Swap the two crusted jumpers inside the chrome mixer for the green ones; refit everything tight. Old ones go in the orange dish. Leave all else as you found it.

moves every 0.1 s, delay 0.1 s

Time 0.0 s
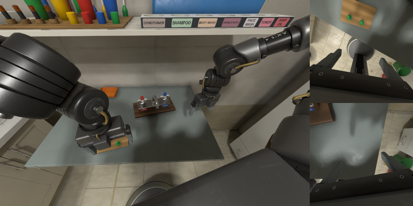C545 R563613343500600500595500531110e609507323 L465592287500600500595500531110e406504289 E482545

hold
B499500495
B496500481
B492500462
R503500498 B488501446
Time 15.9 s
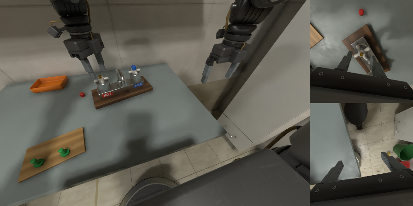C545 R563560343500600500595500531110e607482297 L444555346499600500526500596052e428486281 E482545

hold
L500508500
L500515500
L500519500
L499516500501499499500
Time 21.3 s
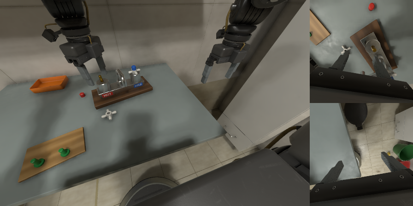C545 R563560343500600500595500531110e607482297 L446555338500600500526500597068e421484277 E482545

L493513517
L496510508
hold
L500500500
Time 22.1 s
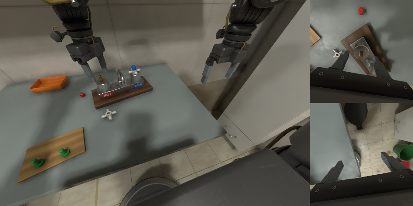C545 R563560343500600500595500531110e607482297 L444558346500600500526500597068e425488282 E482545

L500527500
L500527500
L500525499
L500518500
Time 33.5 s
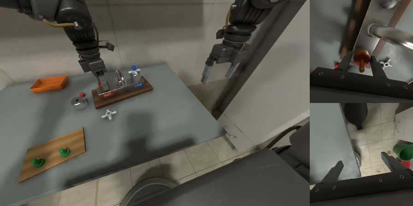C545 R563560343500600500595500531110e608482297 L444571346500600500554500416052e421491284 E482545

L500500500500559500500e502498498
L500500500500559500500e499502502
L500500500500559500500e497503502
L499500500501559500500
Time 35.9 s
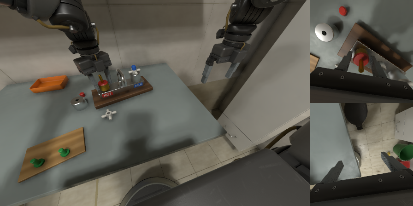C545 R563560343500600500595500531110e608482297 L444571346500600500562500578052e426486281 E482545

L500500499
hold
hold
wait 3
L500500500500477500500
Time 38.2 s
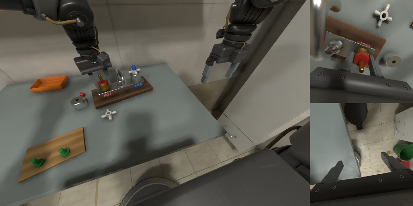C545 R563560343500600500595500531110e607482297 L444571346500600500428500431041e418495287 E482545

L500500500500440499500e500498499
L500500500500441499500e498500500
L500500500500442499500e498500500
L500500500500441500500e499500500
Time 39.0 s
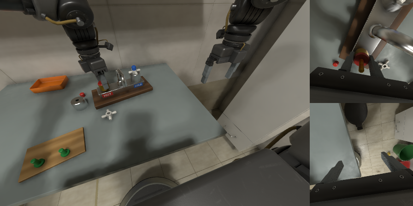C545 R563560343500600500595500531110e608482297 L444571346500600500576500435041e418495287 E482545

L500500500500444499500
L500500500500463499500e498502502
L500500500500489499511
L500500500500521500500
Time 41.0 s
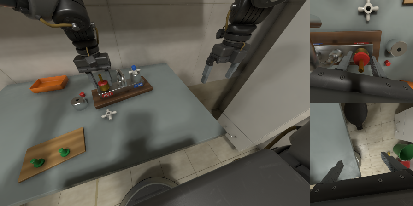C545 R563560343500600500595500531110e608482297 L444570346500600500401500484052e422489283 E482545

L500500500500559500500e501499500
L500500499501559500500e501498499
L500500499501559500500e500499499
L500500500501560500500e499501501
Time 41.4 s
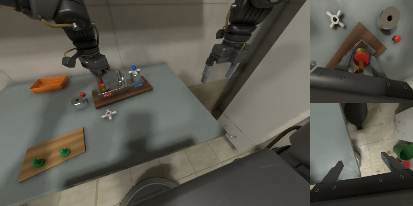C545 R563560343500600500595500531110e608482297 L444571346500600500422500562052e423489283 E482545

L499500500500560500500e499501501
L499500500500560500500e501500500
L500500500500555500500e501500500
L501500500500535500500
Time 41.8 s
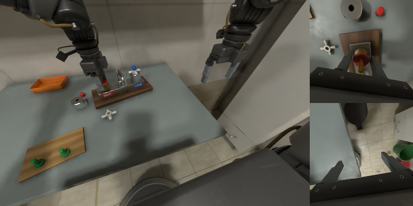C545 R563560343500600500595500531110e608482297 L443571346500600500494500600052e422489283 E482545

L500499500500515500500
hold
L500500500500500500476
hold
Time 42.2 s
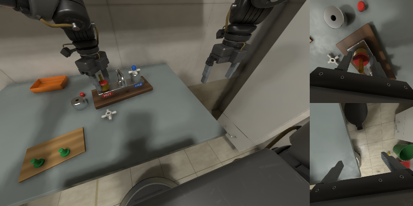C545 R563560343500600500595500531110e608482297 L444570346500600500526500597052e423489283 E482545

hold
hold
hold
hold
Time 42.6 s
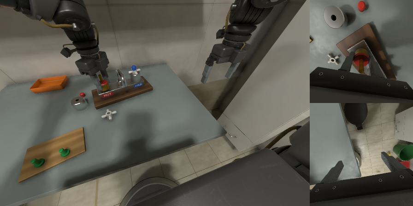C545 R563560343500600500595500531110e608482297 L444571346500600499526501597041e423489283 E482545

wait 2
L500499500501477500500
L500499500500453500500
L500499500500442500500
L500499500500441500500
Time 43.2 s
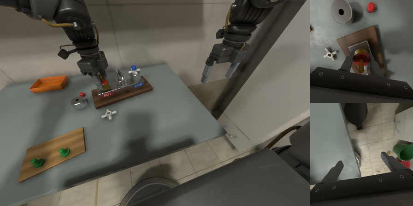C545 R563560343500600500595500531110e608482297 L444571346500600500495500600041e421490284 E482545

L500499500500441500500
L500499500500440500500e495507505
L500499500500441500500e498502502
L500499500500441500500e500500500
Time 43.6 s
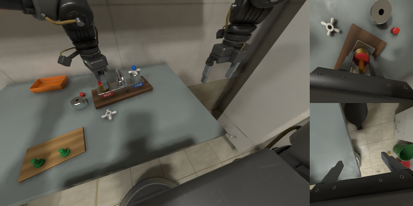C545 R563560343500600500595500531110e608482297 L444571346500600500423500564041e418495287 E482545

L500499500500440500500e500500500
L500500500500440500500e500501500
L500500500500440500500e500501500
L500500500500441499500e500500500
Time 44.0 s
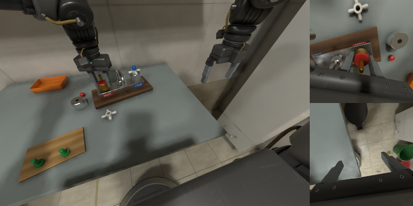C545 R563560343500600500595500531110e608482297 L444571346500600500401500486041e418495287 E482545

L500500500500441499500e500498499
L500500500500440499500e500499500
L500500500500441499500e498500500
L500500500500441499500e498501501
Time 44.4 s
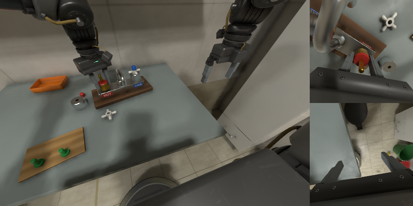C545 R563560343500600500595500531110e607482297 L444570346500600500444500417041e419494287 E482545

L499500500500441499500e499500500
L499500500500441499500e498501501
L499500500500440500500e498501501
L499500500500440500500e500500500
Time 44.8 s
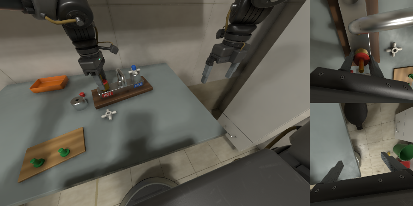C545 R563560343500600500595500531110e607482297 L444570346500600500523500403041e418494287 E482546

L499500500500440500500e501499499
L500500500500441500500e500500500
L500500500500441499500e499500501
L500500500500444499500
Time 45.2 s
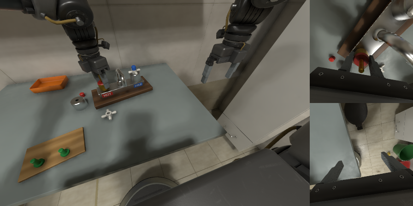C545 R563560343500600500595500531110e607482297 L444570346500600500588501452041e418495287 E482545

L500500500500464499500
L500500500500489499510
L500500500500520499500
L500500500500544500500e505491494
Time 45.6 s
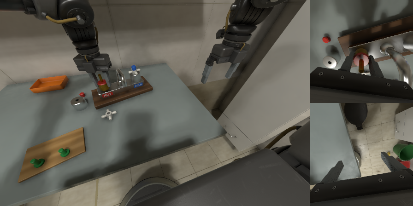C545 R563560343500600500595500531110e608482297 L444570346499600500600501502041e418496287 E482545

L500500500500557500500
L500499500500559500500
L500499500500559499500e507489491
L500499500500559500500
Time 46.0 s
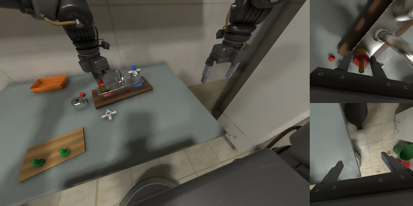C545 R563560343500600500595500531110e607482297 L444570346500600500577500437051e420492285 E482545

L500500499500560500500e505493495
L500500499501559500500e500498499
L499500500501559500500e497501501
L499500500500560500500e499501501
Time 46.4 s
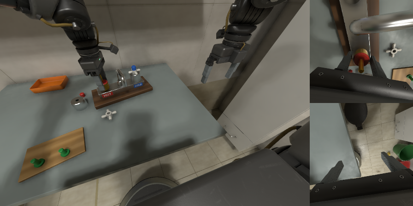C545 R563560343500600500595500531110e607482297 L444570346500600500506500400051e422489283 E482545

L500500500500560500500e501500500
L501500500500560500500e502499499
L500500500501560500500e501499499
L500499500501559500500e500500500
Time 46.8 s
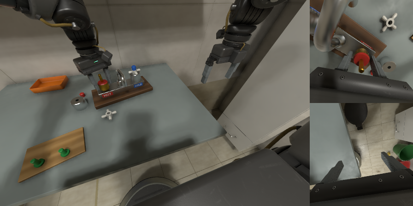C545 R563560343500600500595500531110e608482297 L444570346500600500429500429051e422489283 E482545

L499500500500559500500e499501501
L500500500500559500500e500500501
L500500500500559500500e501499500
L500500500501559500500e500500499
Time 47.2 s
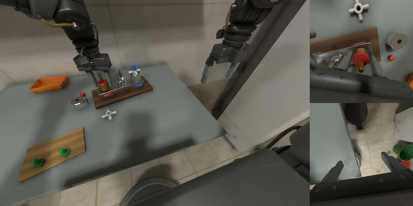C545 R563560343500600500595500531110e608482297 L444570346500600500400500505051e422489283 E482545

L500499500501559500500e500500499
L500499500500559500500e499501500
L500500499500559500500e500500500
L500501500500559500500e500500500
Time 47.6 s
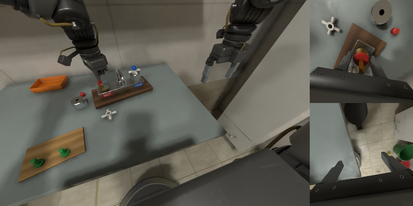C545 R563560343500600500595500531110e608482297 L444570346500600500436500577051e423489283 E482545

L499500500501559500500e500499499
L500499500501555500500e500499499
L500500499500536500500
hold
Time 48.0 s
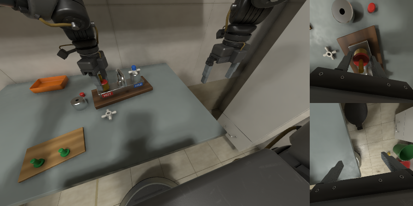C545 R563560343500600500595500531110e608482297 L444570346500600500512500599051e422489283 E482545

L500500500500503500500
L500500500500500500476
hold
hold
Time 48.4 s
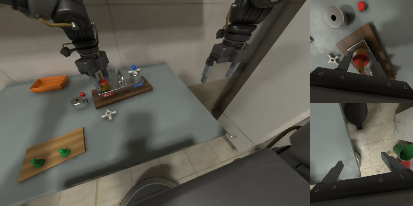C545 R563560343500600500595500531110e607482297 L444570346500600500526500597051e423489282 E482545

hold
hold
hold
L500500500500477500500
L500499500500454500500
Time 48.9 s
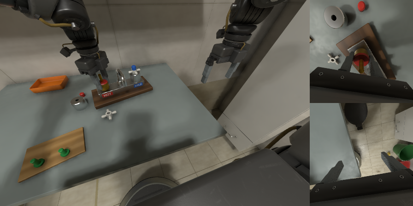C545 R563560343500600500595500531110e607482297 L444570346500600500525500597041e423489283 E482545

L500499500500441500500
L500500500500440500500
L500500500500440500500
L500500500500441500500e496507506
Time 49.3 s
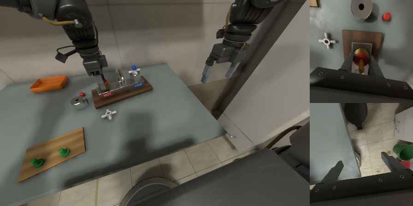C545 R563560343500600500595500531110e608482297 L444570346500600500455500589041e420492285 E482545

L500500500499441499500e499502502
L500500500499441499500e500501501
L500500500500441499500e500501501
L500500500500441499500e499501501
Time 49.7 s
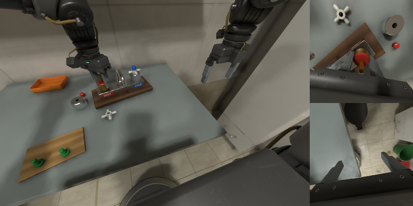C545 R563560343500600500595500531110e607482297 L444570346500600500404500526041e419494287 E482545

L500500500500441499500e499501501
L500500500500441499500e498501501
L500500500500440499500e499500500
L500500500500441499500e499499500
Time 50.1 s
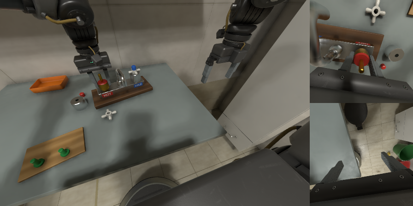C545 R563560343500600500595500531110e607482297 L444570346499600500415499447041e419494287 E482545

L500500500500441499500e498500500
L500500500500441499500e497501500
L499500500500441499500e498500499
L499500500500440499500e497501500
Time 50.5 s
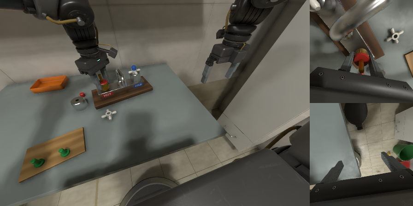C545 R563560343500600500595500531110e608482297 L444570346499600500482500402041e419494287 E482545

L499500500500440499500e497501500
L499500500500441499500e498500500
L499500500500441500500e499499499
L499500500500440500500e499500500
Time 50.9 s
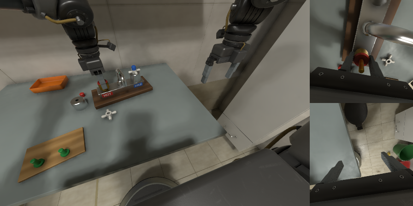C545 R563560343500600500595500531110e607482297 L444570346500600500569500428041e419494287 E482545

L499500500500441500500e499501500
L500500500500445500500e499502501
L500500500500463500500
L500500500500489500510
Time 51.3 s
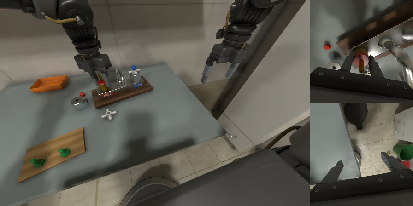C545 R563560343500600500595500531110e607482297 L444570346500600500600500490041e418495287 E482545

L500500500500520500500
L500500500500545500500e505490493
L500500500500557500500
L500499499500559500500
